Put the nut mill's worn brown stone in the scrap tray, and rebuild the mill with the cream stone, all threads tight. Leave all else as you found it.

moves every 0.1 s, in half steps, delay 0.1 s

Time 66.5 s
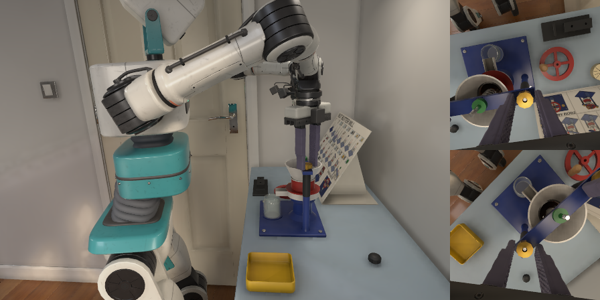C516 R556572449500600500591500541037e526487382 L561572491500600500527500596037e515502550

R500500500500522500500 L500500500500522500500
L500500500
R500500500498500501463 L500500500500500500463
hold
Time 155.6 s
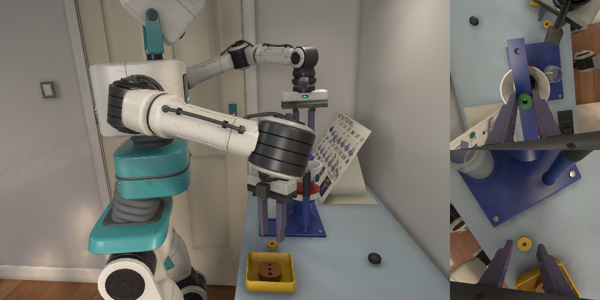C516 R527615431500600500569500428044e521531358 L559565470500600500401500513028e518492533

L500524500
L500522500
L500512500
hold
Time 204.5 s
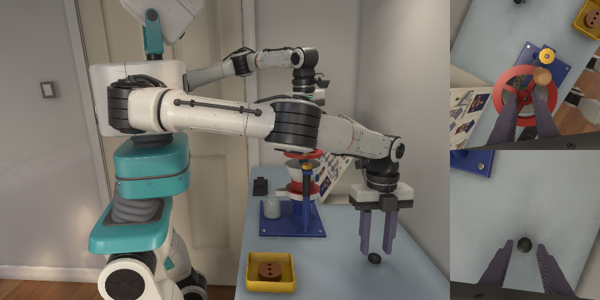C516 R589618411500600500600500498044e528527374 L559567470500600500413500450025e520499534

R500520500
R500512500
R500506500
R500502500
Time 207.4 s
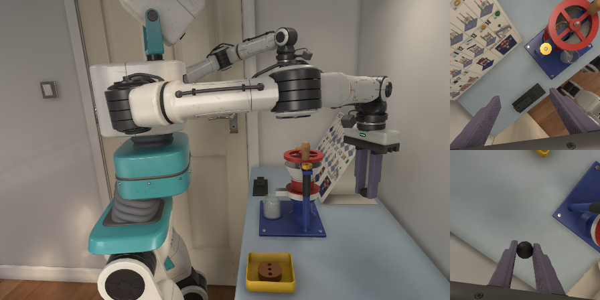C516 R588585429500600500456500590028e531512380 L555547520501600500437500422090e500492567

R492466538501398502500 L500508530
R490466537502398499500
R488466538502398499500 L500500500
R486468539501398502500
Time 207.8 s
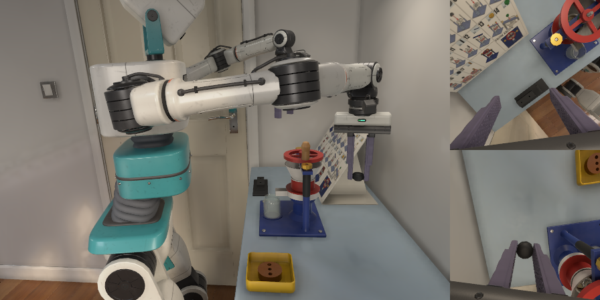C516 R586577437501600500405500532028e531509385 L555548525500600500440499420090e497494571

R484470539499398503500 L500500500
R482470540500396500500
R480470539500396500500
R478472540500398500500
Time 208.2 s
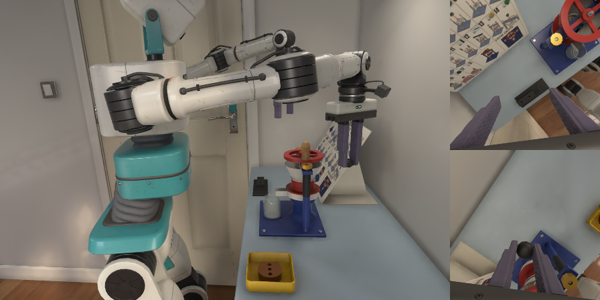C516 R583570446500600500410500456028e532507390 L555548525500600500440500420090e497494571

R474472541501398502500e498482520
R470472543501398502500
R467474545500398500500
R462476544500398500500
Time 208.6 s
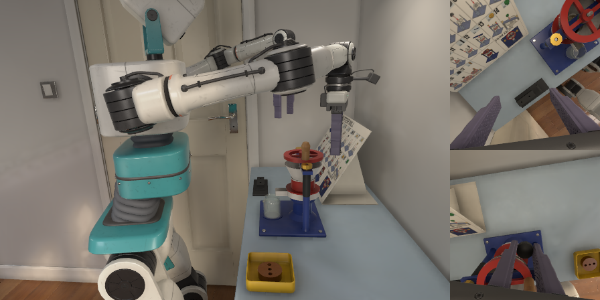C516 R576564455500600500467500406028e532503395 L555548525500600500440500420090e497493571

R459474546501396502500
R453478548501398502500
R444486548500406500500
R444494541500418500500
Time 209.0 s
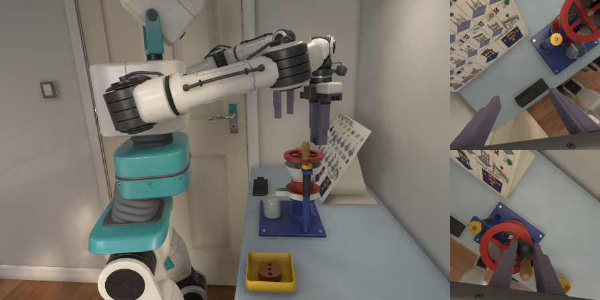C516 R567559465500600500543500409028e531502400 L555548525500600500440500420090e497494571

R459508526501444502500
R478520514501468502500
R492518506
R498506501
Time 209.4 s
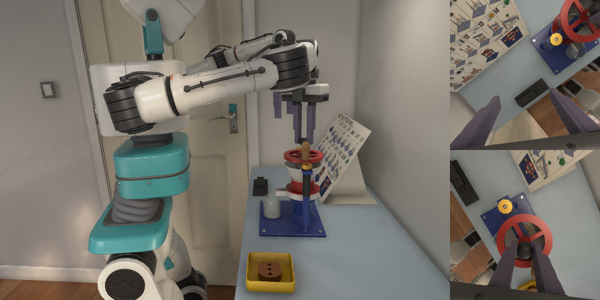C516 R559561471500600500573500431028e531503401 L555548525500600500440500420090e497494571

R499500498500500500500
hold
hold
R502502499
R502506499
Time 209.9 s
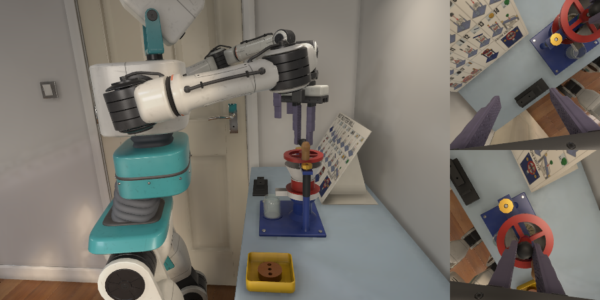C516 R559561470500600500573500432028e532503401 L555548525500600500440500420090e497494571

R502512499
R500516500
hold
R500506500
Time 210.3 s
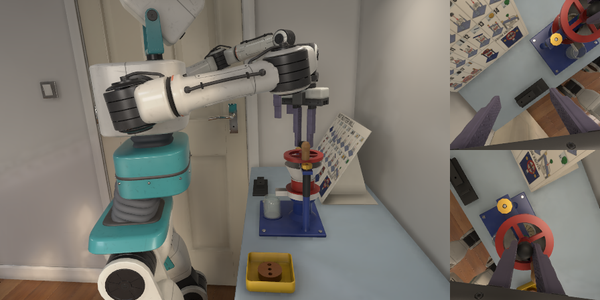C516 R559563470500600500573500432028e532504401 L555548525500600500440500420090e497494571

hold
hold
R500504500
R500508500500506500500
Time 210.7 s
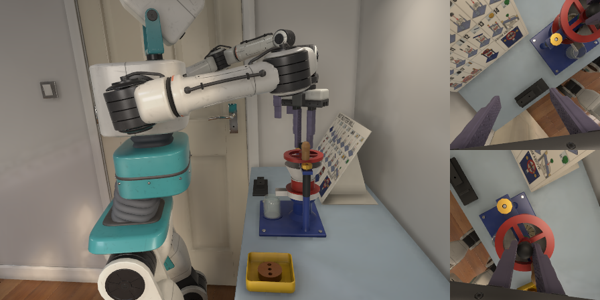C516 R559564470500600500573500432028e532504401 L555548525500600500440500420090e497494571

R499506498500546500500
R499502498500588500500
R499504498500608500500
R499504498500610500500
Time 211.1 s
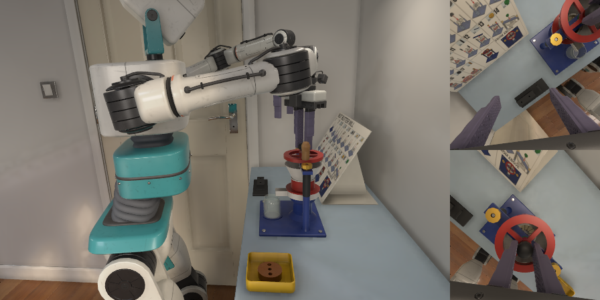C516 R559565470500600500546500411028e532504401 L555548525500600500440500420090e497494571

R500504500500610500500
R500504500500612500500e498486501
R498504501500612500500
R498504501500610500500
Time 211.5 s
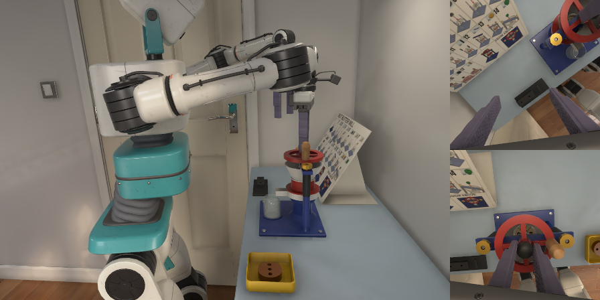C516 R559565470500600500455500411028e531502400 L555548525500600500440500420090e497493571

R498504501500610500500
R501504502500610500500
R501504502500610500500
R501504502500610500500
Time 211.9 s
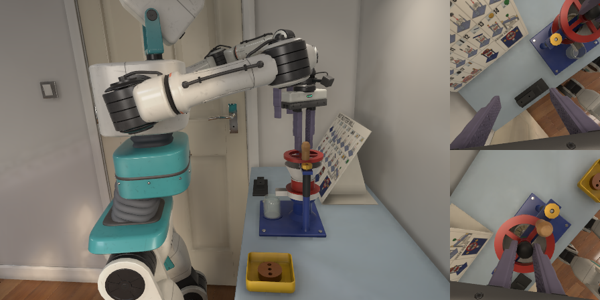C516 R559565470500600500404500473028e531501400 L555548525500600500440500420090e497493571

R501504502500610500500
R501502502500612500500
R502502504500612500500
R503502503500610500500e495484504
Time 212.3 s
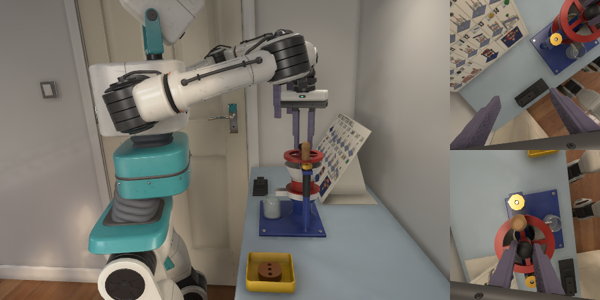C516 R558565470500600500411500545028e531499400 L555548525500600500440500420090e497493571

R503502503499610498500
R503502501499612498500
R503502501499612498500
R504502500499610498500
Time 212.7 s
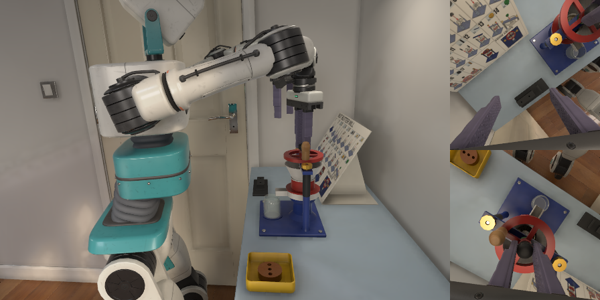C516 R558565470500600500484500599028e530496401 L555548525500600500440500420090e497494571

R504502500500610500500
R504502500500610500500
R504502500499612498500
R504502498497612499500
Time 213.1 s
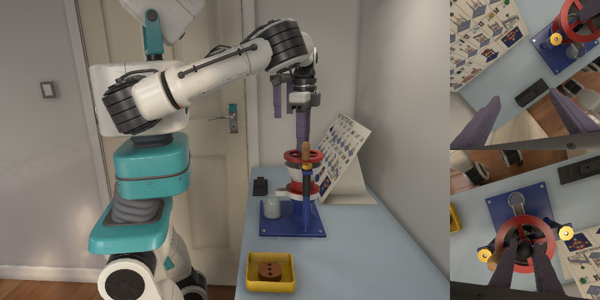C516 R558565470500600501562500578028e529493401 L555548525500600500440500420090e497494571

R504502498497610499500e492480508
R504502498500602500510
R502502499500566500509
hold
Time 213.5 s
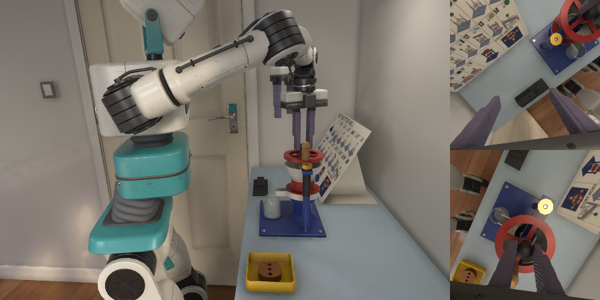C516 R558565471500600501599500513028e528489402 L555548525500600500440500420090e497493571

hold
R502502499498492501500
R500502500500454500500
R500500500500414500500
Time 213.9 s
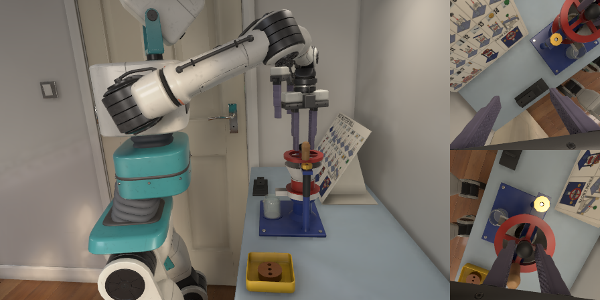C516 R559565470500600500599500515037e528489403 L555548525500600500440500420090e497494571

R500500500500396500500
R500500500500394500500
R500500500500394500500
R500498500500394500500
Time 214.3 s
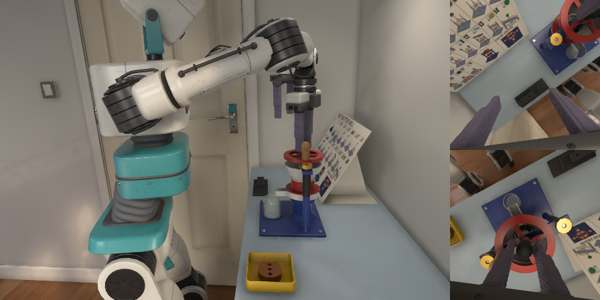C516 R559565470500600500560500580037e529492402 L555548525500600500440500420090e497494571

R500500500500394500500
R500500500500394500500
R502500499500394500500
R500500500501394502500
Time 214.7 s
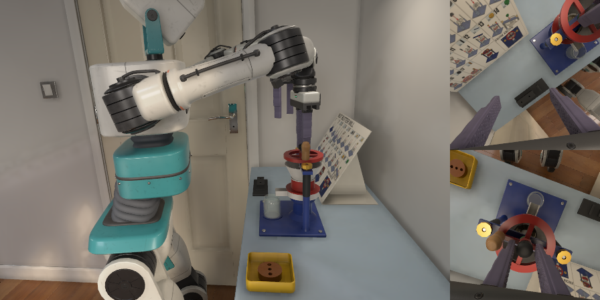C516 R559565470500600500484500599037e530496401 L555548525500600500440500420090e497494571

R500500500501394502500
R500500500500392500500e501506497
R500500500502392499500
R500500500500394500500
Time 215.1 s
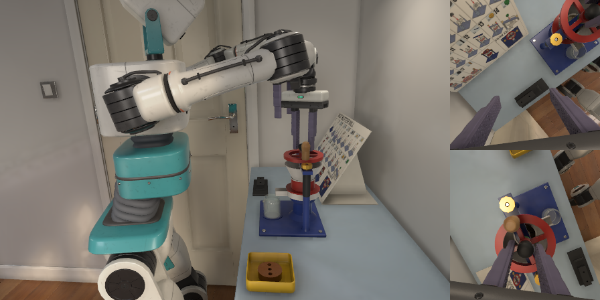C516 R559565470500600500417500556037e531498401 L555548525500600500440500420090e497494571

R499500498500394500500
R500500500500394500500
R500500500500394500500
R500500500500394500500
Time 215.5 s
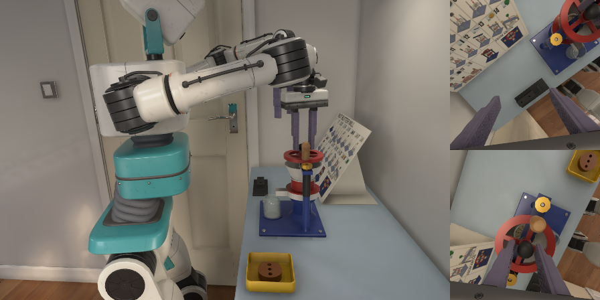C516 R559565470500600500402500479037e531500400 L555548525500600500440500420090e497494571

R500500500500394500500
R500500500499394503500
R500500500498394501500
R500500500500392500500
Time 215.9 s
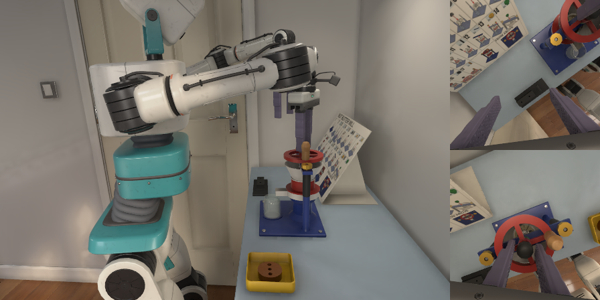C516 R559565470500600500447500415037e531503401 L555548525500600500440500420090e497494571

R500500500500392500500
R500500500500394500500
R498500501500394500500
R500500500500394500500
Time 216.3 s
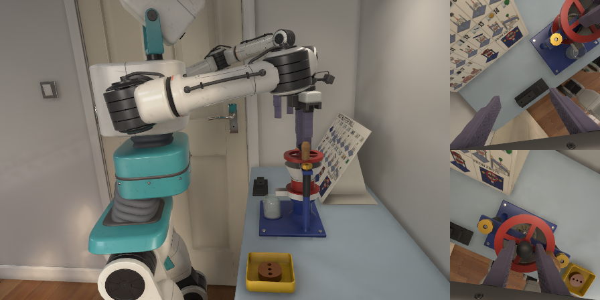C516 R559565470500600500526500403037e532504400 L555548525500600500440500420090e497494571

R500500500500394500500
R500500500500400500500
R500500500500438500500
hold
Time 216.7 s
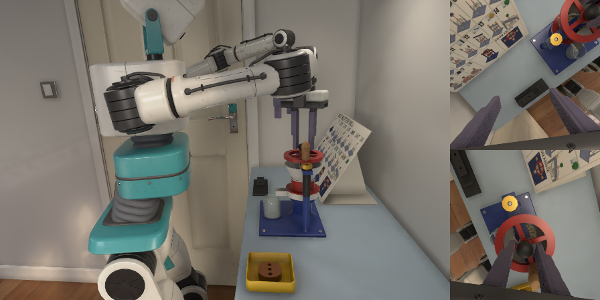C516 R559565470500600500584500446037e532506400 L555548525500600500440500420090e497494571

R500500500498498501500
R500500500498500501463
R500500500500500500500
hold
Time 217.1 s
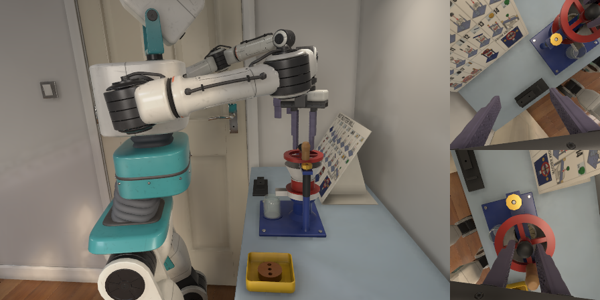C516 R559565470500600500586500450037e532506401 L555548525500600500440500420090e497494571

hold
hold
hold
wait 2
R502500499500546500500
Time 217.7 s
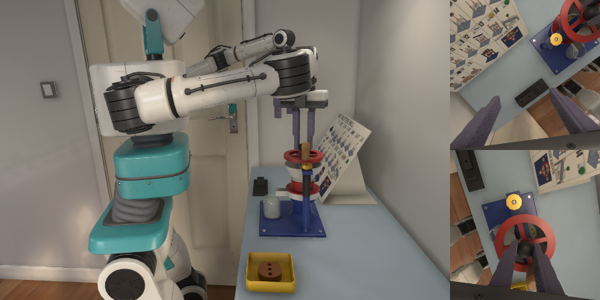C516 R559565470500600500586500450027e532506401 L555548525500600500440500420090e497494571

R502500499500594500500e499486503
R502500499500610500500
R502500499499610498500
R502500499499610498500
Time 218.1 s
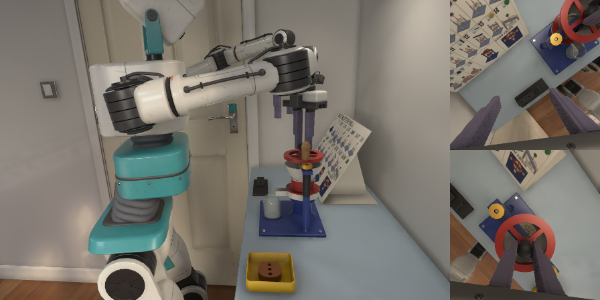C516 R559565470500600500547500412027e532504400 L555548525500600500440500420090e497494571

R502500499500610500500
R502500499500610500500
R502500499499612498500
R502500499499612498500
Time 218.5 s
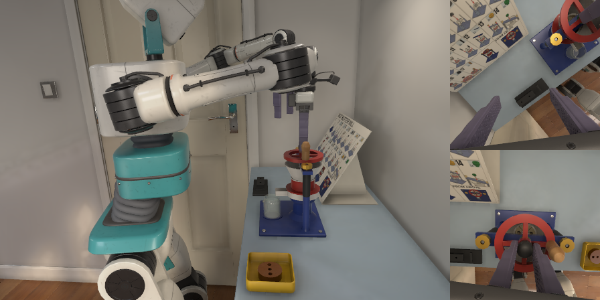C516 R558565470500600500466500406027e532503400 L555548525500600500440500420090e497494571

R502500499500610500500
R502500499500610500500
R502500499498610501500
R502500499498610501500
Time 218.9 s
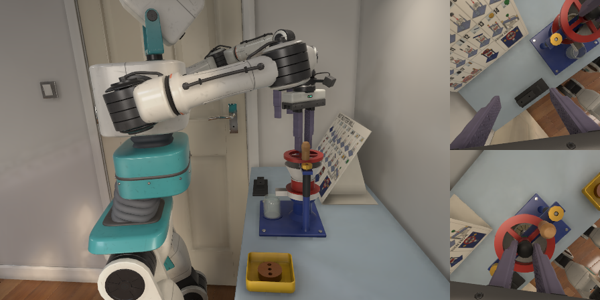C516 R559565470500600501407500462027e531501400 L555548525500600500440500420090e497494571

R502500499500610500500e497482503
R502500499500612500500
R502500499498612501500
R502500499498610501500
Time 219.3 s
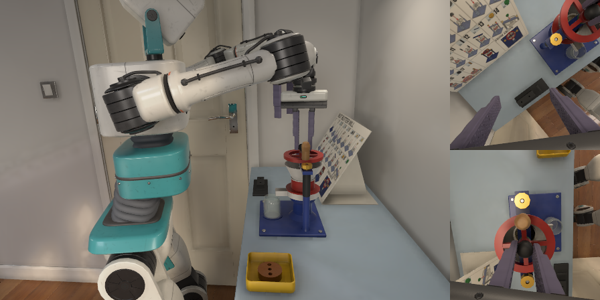C516 R559565470500600501410500544027e531498400 L555548525500600500440500420090e497494571

R502500499500610500500
R500500500499610498500
R500500500499610498500
R500500500500610500500
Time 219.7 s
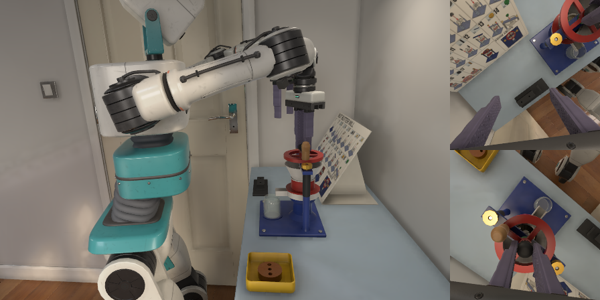C516 R559565470500600500472500596027e530496401 L555548525500600500440500420090e497494571

R500500500500610500500
R500500500500610500500
R500500500498610501500
R501500502498610501500
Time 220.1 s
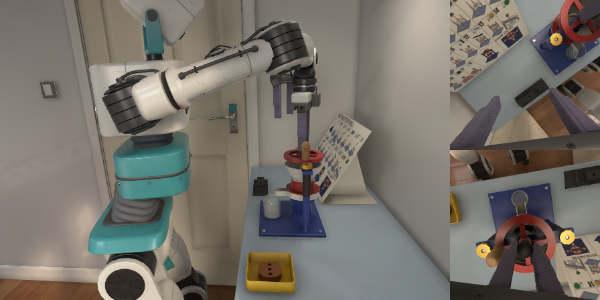C516 R559565470500600501553500585027e529493401 L555548525500600500440500420090e497494571

R501500502500604500510e492480508
R501500502500566500500
R501500502498524501500
hold
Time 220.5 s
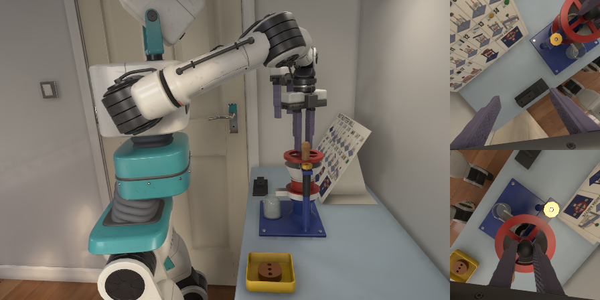C516 R559565470500600500595500531027e528490402 L555548525500600500440500420090e497494571

R501500502500490500500
R500502500500450500500
R499500498500410500500
R499500498500394500500
